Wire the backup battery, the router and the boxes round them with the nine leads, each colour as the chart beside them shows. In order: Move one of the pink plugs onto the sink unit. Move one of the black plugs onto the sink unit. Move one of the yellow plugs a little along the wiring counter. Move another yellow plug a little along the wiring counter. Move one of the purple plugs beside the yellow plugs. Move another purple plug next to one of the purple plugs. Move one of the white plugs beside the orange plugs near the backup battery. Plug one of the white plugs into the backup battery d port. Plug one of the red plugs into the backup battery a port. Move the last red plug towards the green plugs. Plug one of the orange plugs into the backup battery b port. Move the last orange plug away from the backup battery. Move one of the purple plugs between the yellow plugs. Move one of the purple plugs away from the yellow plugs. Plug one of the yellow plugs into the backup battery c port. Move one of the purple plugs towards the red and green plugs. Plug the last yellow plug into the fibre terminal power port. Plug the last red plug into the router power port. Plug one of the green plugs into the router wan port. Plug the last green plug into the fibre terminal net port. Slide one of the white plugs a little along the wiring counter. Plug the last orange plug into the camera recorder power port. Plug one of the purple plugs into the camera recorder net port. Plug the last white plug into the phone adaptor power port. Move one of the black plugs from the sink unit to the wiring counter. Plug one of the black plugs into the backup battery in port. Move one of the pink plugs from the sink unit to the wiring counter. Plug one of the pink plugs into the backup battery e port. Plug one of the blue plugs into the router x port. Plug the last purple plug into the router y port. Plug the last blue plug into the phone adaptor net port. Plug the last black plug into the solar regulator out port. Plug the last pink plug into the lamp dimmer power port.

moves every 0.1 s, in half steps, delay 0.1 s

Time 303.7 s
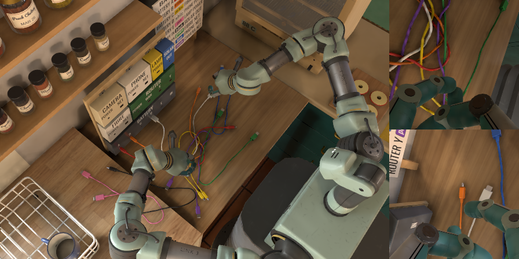C564 R525800447455577546553564445032t500528602i519511646m481511647e612728445 L504814371560577524571436528012t500472600i507498645m494498645e464745291

R533458467500452500500e585490505 L498490463500552500500t500499502
R533458467500452500500e582494501 L496492461500552500500t500499502
R533458467500450500500e578492497 L496492461500552500500
R532458470500450500500e576492494 L496494461500552500500t500500498
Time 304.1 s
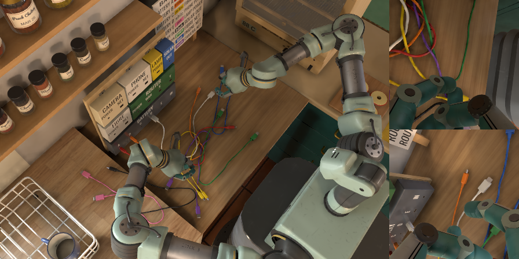C564 R530794442445577533566564462032t500528602i519511646m481511647e625726445 L504813365564577506576436507012t500472602i507498645m494498645e465743295

R531460471500452500500 L498496463500552500500t500501497
R525464474498460501500 L496498461500554500500t500501498
R520472478498468501500 L496500461500554500500
R511480485 L496502461500552500500
